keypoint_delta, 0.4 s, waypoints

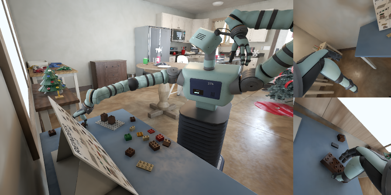R -378 428 691, 0 100 0, -100 0 5, 42, tips 13 12 104, 20 67 105, 6 67 105. L 392 58 617, 0 100 0, 2 0 100, 81, tips 13 10 103, 18 -89 104, 3 -90 105. Base. Camera 1194, 0 34 94, 100 0 0

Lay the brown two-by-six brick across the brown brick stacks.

R500512500496499501505499501t500502500i500498500m500497500 L500500500500500500500500500 B500500500
